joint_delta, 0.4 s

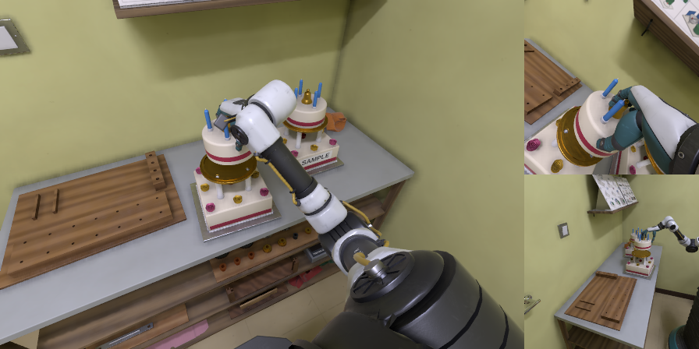R joints 23 34 117 25 -83 20, 531 -363 324, 31 0 -95, 94 -10 31, 76, tips 15 1 125, 21 84 126, 4 100 126, -13 95 122, -27 90 109. Torso joints 451. Base. Head -41 44. Camera 46 -59 718, 55 -47 -69, -66 -75 0

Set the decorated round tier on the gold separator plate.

R498504504501502503486t498524499i499496500m501488500r502494500l500502500 B497501495 E500500
